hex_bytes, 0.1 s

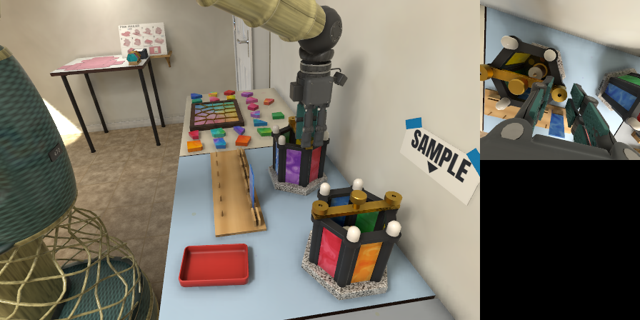R 151 306 585, 0 100 0, 12 0 -99, 34. Camera 480, -3 53 85, 100 5 0

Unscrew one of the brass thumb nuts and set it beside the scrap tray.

8067FF8038067FDAC8B1F
